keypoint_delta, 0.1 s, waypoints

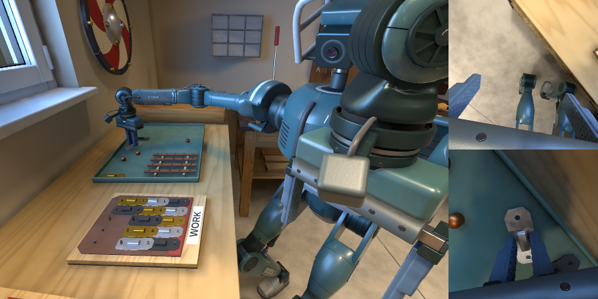R -393 430 880, 0 100 0, -89 0 46, 19. L 125 205 168, 0 100 0, -58 0 82, 110. Base. Camera 455, 1 46 89, 100 -2 0

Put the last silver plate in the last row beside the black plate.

R500502500483500509517500491 B500500500
